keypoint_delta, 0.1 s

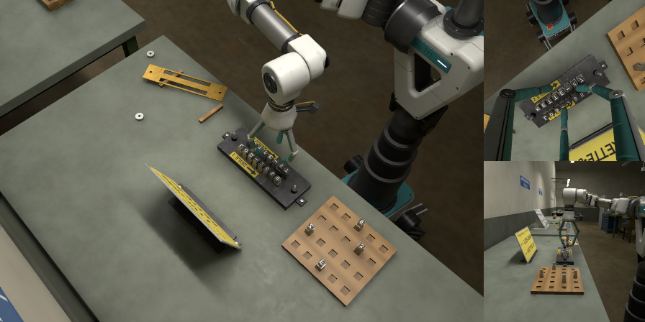R 89 998 637, 0 100 0, -38 0 -93, 56, tips 0 -35 199, 30 17 200, -30 17 200. Base. Camera 1090, 0 85 52, 100 0 0

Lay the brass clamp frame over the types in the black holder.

R456500551509498531488500475t500484500i515509500m485509500 B500500500
